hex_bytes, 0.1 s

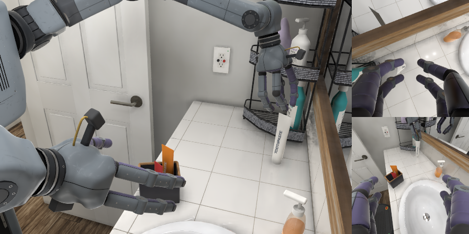R -76 354 434, 49 55 67, 80 3 -60, 151, tips 22 -87 176, 22 87 176, -22 87 176, -22 -87 176. L 320 416 832, 26 93 -25, -68 -1 -74, 31, tips 22 25 176, 22 -25 176, -22 -25 176, -22 25 176. Camera 656, 0 48 87, 100 0 0

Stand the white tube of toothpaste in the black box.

80080080080080080000080080080080080080080080080080080080082777B840800800800CC8800800800800800800800800800800800800
